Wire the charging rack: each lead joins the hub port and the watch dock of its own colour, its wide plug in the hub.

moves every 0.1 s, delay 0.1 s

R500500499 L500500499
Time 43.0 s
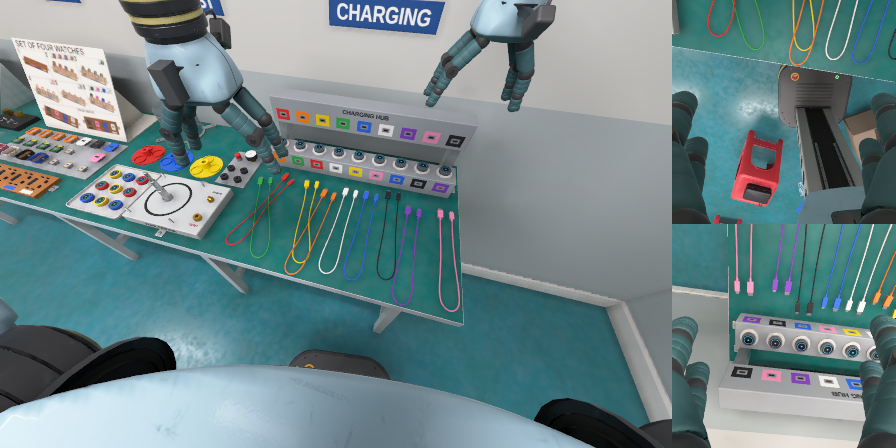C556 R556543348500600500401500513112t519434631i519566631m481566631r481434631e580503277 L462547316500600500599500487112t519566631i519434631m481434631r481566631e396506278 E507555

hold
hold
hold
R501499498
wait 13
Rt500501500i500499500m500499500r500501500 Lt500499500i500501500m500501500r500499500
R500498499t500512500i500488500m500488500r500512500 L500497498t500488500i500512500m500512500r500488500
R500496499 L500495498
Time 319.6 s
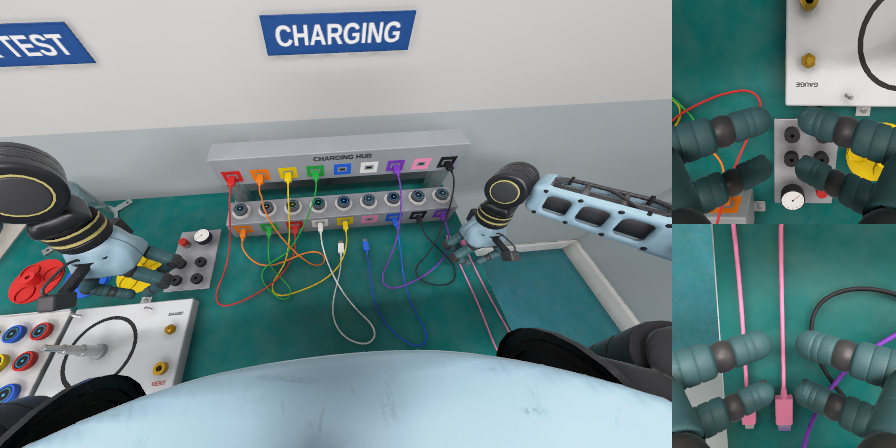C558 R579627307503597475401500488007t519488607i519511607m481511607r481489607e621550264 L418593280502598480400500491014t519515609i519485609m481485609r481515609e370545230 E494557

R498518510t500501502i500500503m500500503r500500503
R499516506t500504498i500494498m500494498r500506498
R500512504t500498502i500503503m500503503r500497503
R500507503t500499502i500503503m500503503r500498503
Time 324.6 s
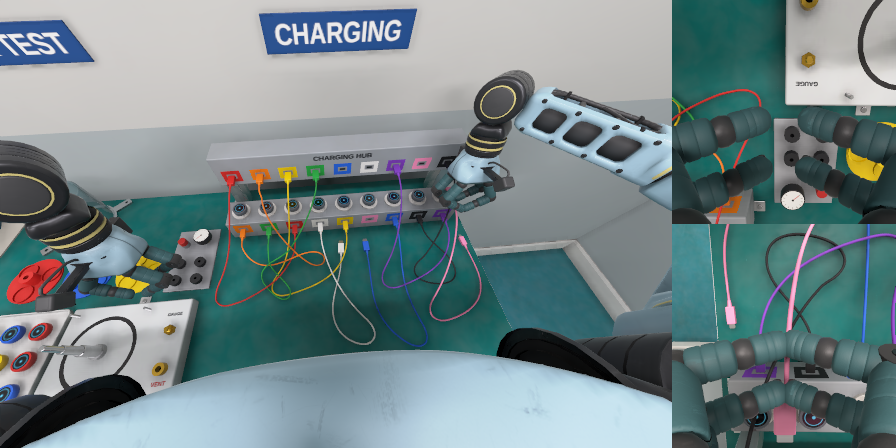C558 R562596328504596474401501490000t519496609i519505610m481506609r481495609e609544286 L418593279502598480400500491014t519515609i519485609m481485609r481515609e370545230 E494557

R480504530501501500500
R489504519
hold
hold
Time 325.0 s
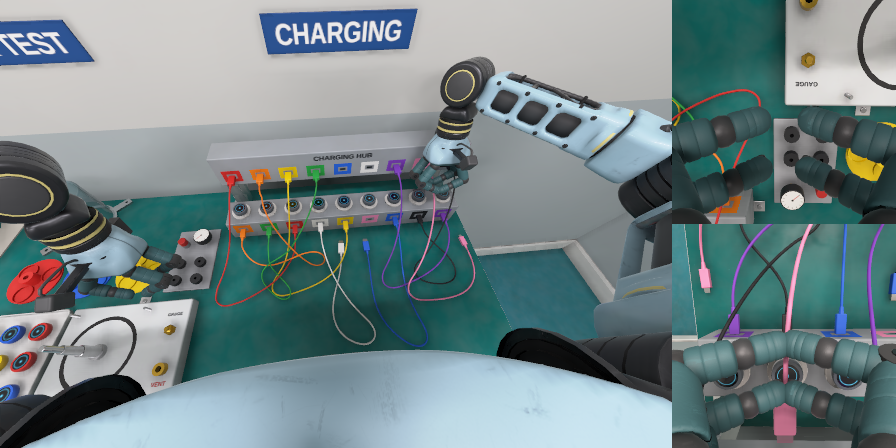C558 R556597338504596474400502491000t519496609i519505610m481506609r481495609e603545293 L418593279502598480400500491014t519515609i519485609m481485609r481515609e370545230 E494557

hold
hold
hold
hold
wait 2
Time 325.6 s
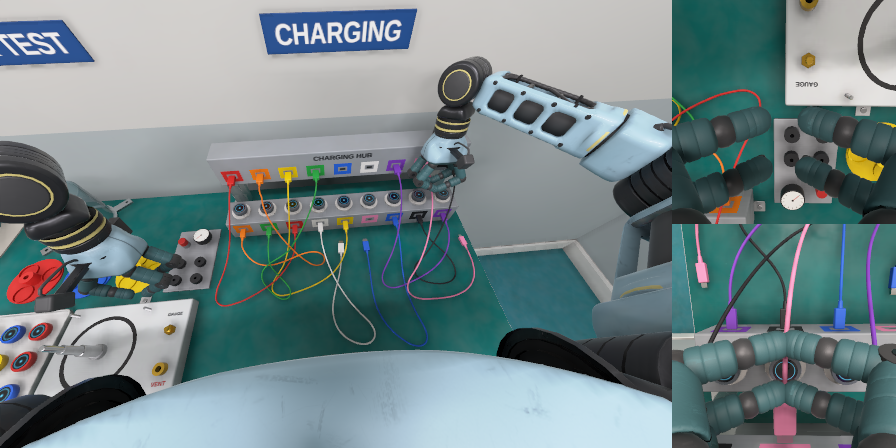C558 R556597338504597474400501491000t519496609i519505610m481506609r481495609e603545293 L418593279502598480400500491014t519515609i519485609m481485609r481515609e370545230 E494557

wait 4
R500499506501500501500
R500499512
R500500513501500501500
R499500509
R499500506
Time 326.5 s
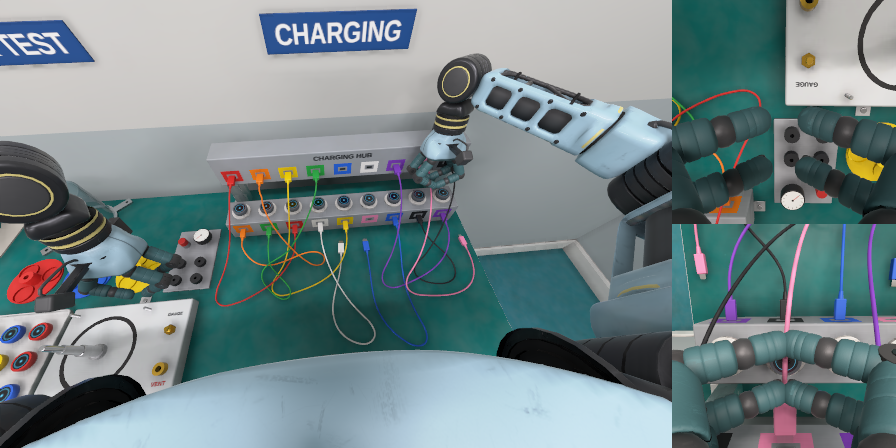C558 R555597342503597475400501491000t519496609i519505610m481506609r481495609e601545295 L418593279502598480400500491014t519515609i519485609m481485609r481515609e370545230 E494557

R500499506
R500499508
R499499511
R498500514
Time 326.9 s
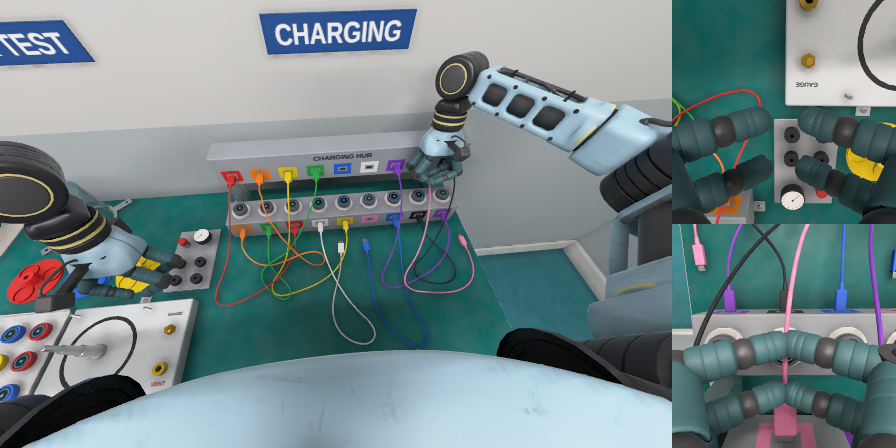C558 R555597344503597475400500491000t519496609i519505610m481506609r481495609e599545297 L418593280502598480400500491014t519515609i519485609m481485609r481515609e370545231 E494557

R498500516
R499500513
hold
R500500506m500480479
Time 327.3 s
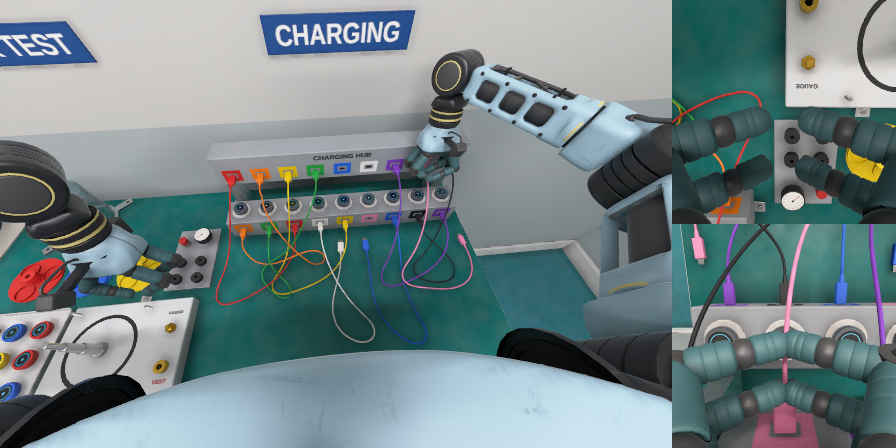C557 R555597348503597475400501490000t519496609i519505610m481506609r481495609e597545300 L418592280502598480400500491014t519515609i519485609m481485609r481515609e370545232 E494557

R500500502
R501500499
R500500498
R500500498
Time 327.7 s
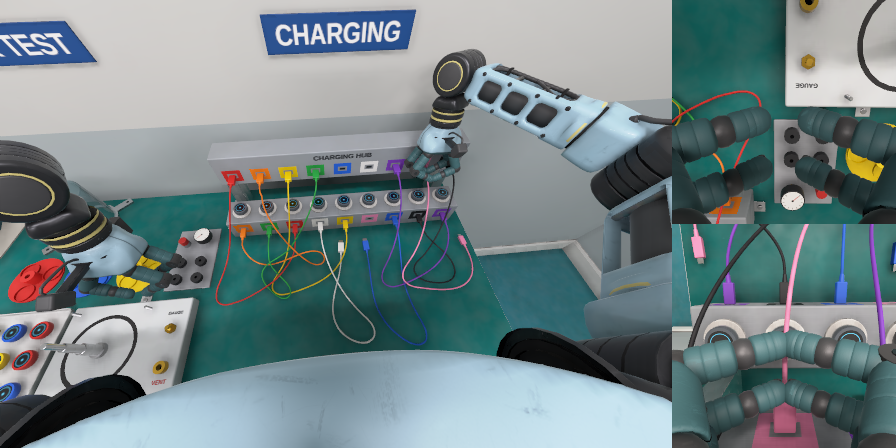C558 R555597346503597475400500491000t519496609i519505610m481506609r481495609e598545297 L418593280502598480400500491014t519515609i519485609m481485609r481515609e370545231 E494557

R500500499
R500500500e498497501
R500500502e497496502
hold
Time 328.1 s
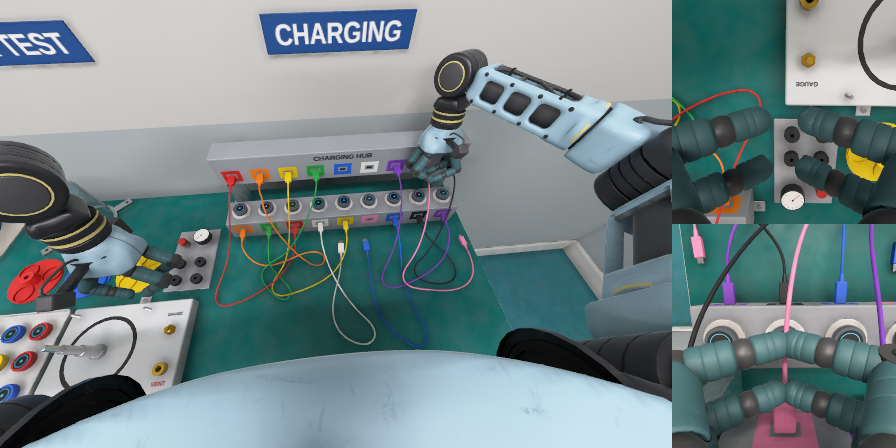C558 R555597346503597475400500491000t519496609i519505610m481506609r481495609e598545297 L418593280502598480400500491014t519515609i519485609m481485609r481515609e370545230 E494557

hold
hold
hold
hold
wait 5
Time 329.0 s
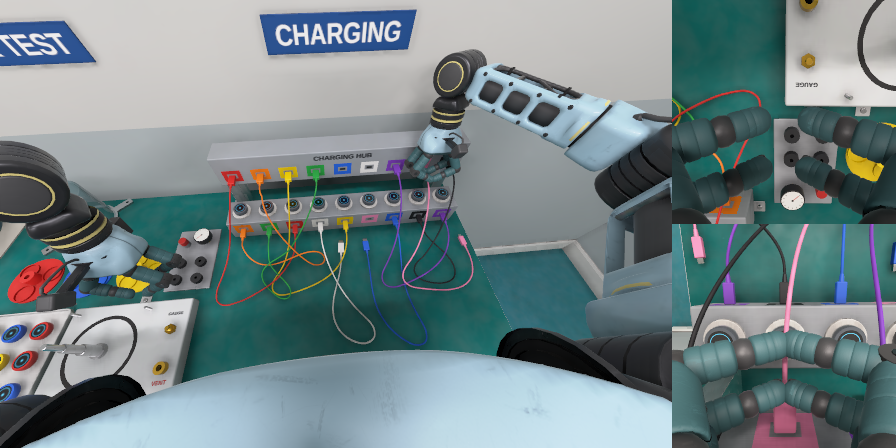C558 R555597346503597475400500491000t519496608i519505610m481506609r481495609e598544298 L418593280502598480400500491014t519515609i519485609m481485609r481515609e370545231 E494557

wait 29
Rt500513487m500481479
Rt500509491i500484484m500485485r500515485
Rt500499497i500497494m500497494r500503494
Rt500490500i500508499m500507499r500492499
Rt500490501i500510500m500510500r500490500
Rm500510501r500489501
R500500500m500509502r500490502
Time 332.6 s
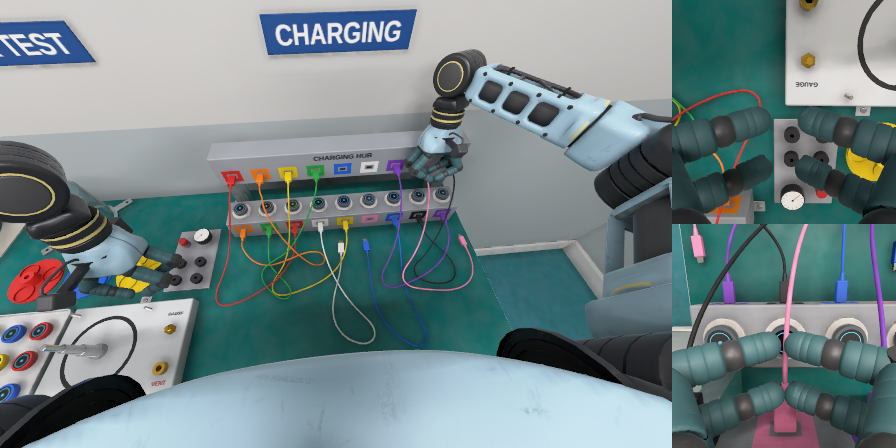C558 R555597346503597476400500491008t519487608i519512609m481511608r481489608e598544297 L418593280502598480400500491014t519515609i519485609m481485609r481515609e370545230 E494557

Rr500496501
Rm500500501r500500501
Rm500498500r500502500
R501499498
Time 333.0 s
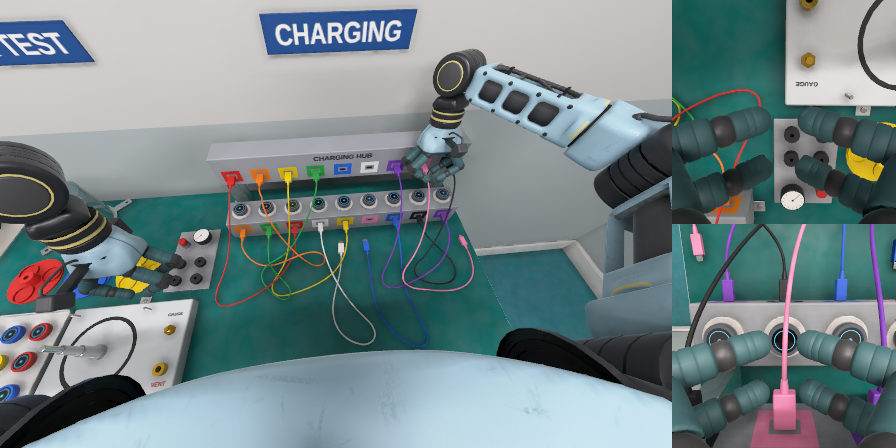C558 R555597346503597475400500491014t519485609i519515609m481517609r481483609e598544297 L418593279502598480400500491014t519515609i519485609m481485609r481515609e370545230 E494557

R501498498
R501497497
R502493490
R506490481
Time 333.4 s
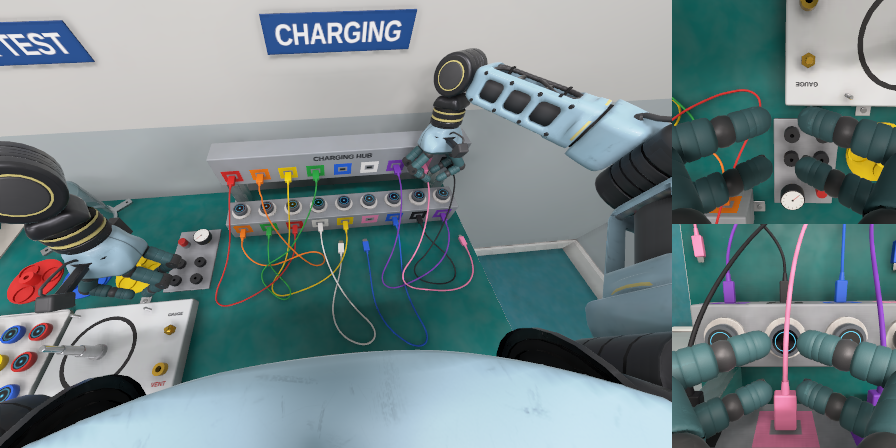C558 R555597346503597475400500491014t519485609i519515609m481515609r481484609e599544296 L418593279502598480400500491014t519515609i519485609m481485609r481515609e370545230 E494557

R515494471500499500500
R524502464
R532511461500498500500
R535517460
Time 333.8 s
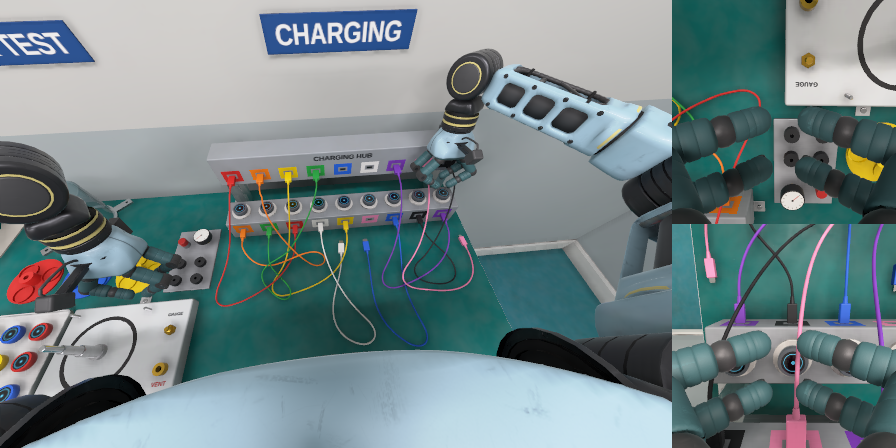C558 R561596336503597476401501490014t519485609i519515609m481515609r481484609e608545288 L418593279502598480400500491014t519515609i519485609m481485609r481515609e370545230 E494557

R537520460499498501500
R537521460499498501500
R538522461499497500500
R537522461
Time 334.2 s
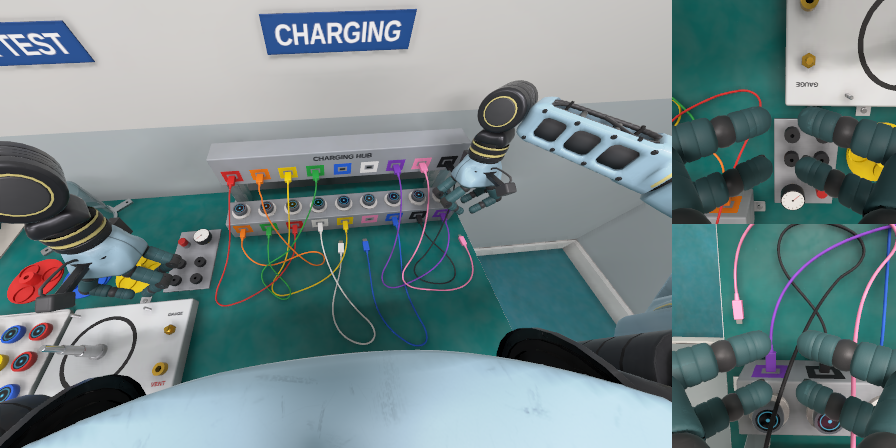C558 R573603322503597476401500487014t519485609i519515609m481515609r481484609e618547272 L418593279502598480400500491014t519515609i519485609m481485609r481515609e370545230 E494557

R536523462499498500500
R533524464499498500500
R526529472500498500500
R518534481
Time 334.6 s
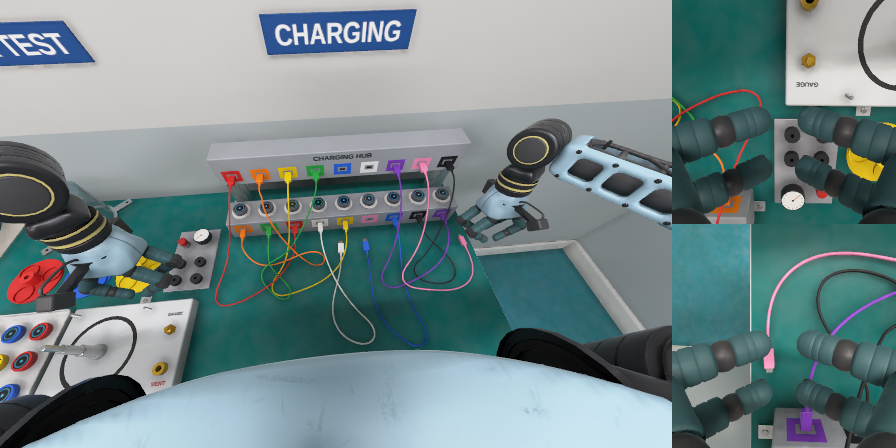C558 R585611310503597476401499485014t519485609i519515609m481515609r481484609e623547257 L418593280502598480400500491014t519515609i519485609m481485609r481515609e370545230 E494557

R509534490
R504529495
R501519498
hold
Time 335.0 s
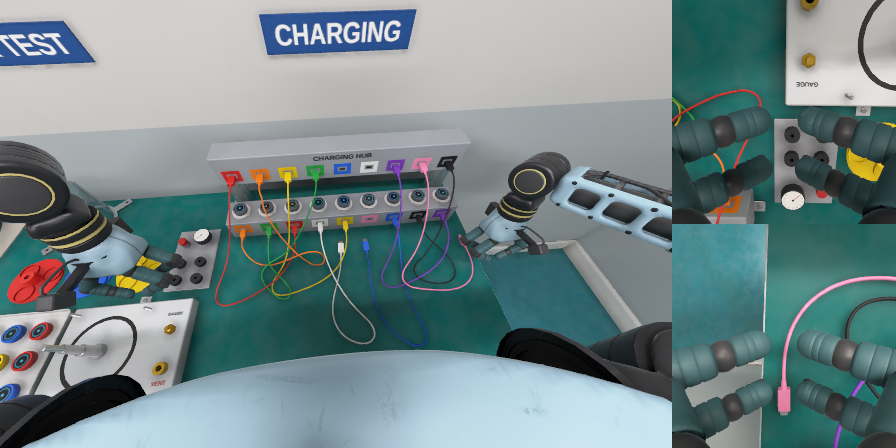C558 R588622306504597476401500484014t519485609i519515609m481515609r481484609e623548256 L418593280502598480400500491014t519515609i519485609m481485609r481515609e370545230 E494557

hold
hold
hold
R499506505t500504500i500495500m500495500r500505500
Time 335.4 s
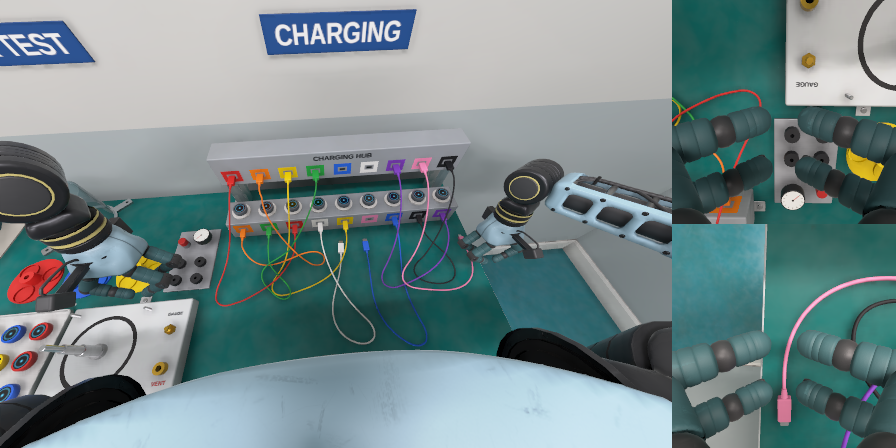C558 R588624306504597476401500484014t519485609i519515609m481515609r481484609e623548256 L418593280502598480400500491014t519515609i519485609m481485609r481515609e370545230 E494557

R498513511t500502499i500497498m500497498r500503498
R497519515t500507495i500490493m500490493r500510493
R497520515t500502499i500497498m500497498r500504498
R498519510t500507496i500490494m500490494r500510494
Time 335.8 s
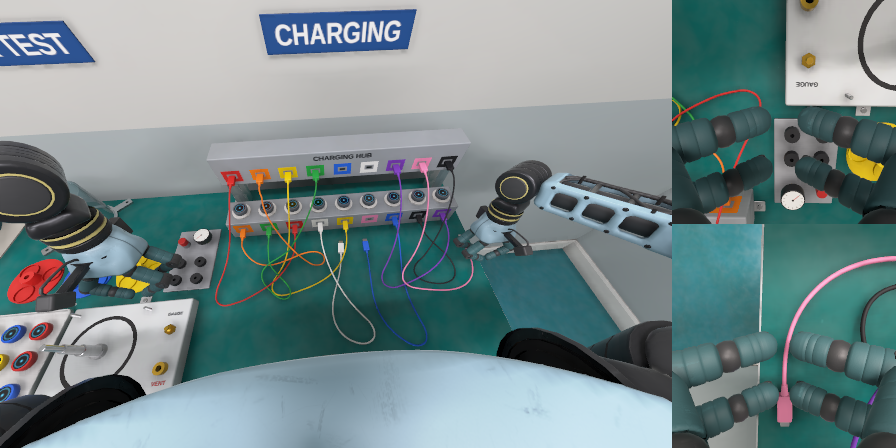C558 R588629311504597475401500484001t519491606i519508605m481508605r481492605e622550262 L418593280502598480400500491014t519515609i519485609m481485609r481515609e370545230 E494557

R499516505t500501501i500499501m500499501r500501501
R499511503t500505497i500492496m500492496r500508496
R499507503t500497503i500505504m500504504r500496504
Ri500505504
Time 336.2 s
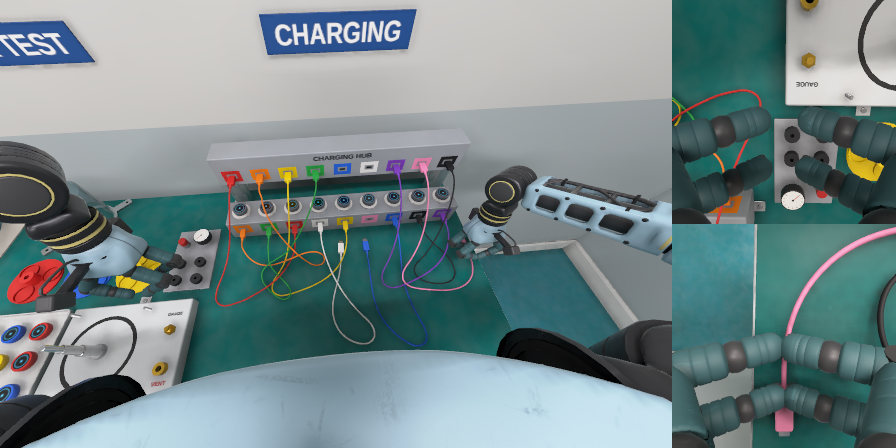C558 R587634313504597476401500484000t519493606i519505605m481506606r481494606e621551265 L418593280502598480400500491014t519515609i519485609m481485609r481515609e370545230 E494557

Ri500505504
R500501500
Rt500504501i500496501m500496501r500504501
hold
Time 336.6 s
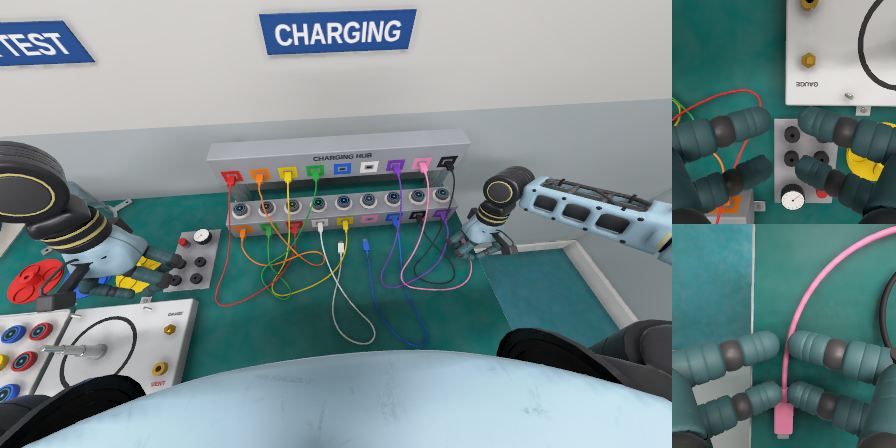C558 R587634313504597476401500484003t519491609i519509609m481509608r481491608e621551265 L418593280502598480400500491014t519515609i519485609m481485609r481515609e370545230 E494557

Rt500505500i500495500m500496501r500504501
Rt500505500i500495500m500501500r500499500
Rt500506500i500495500
Rt500506499i500494499
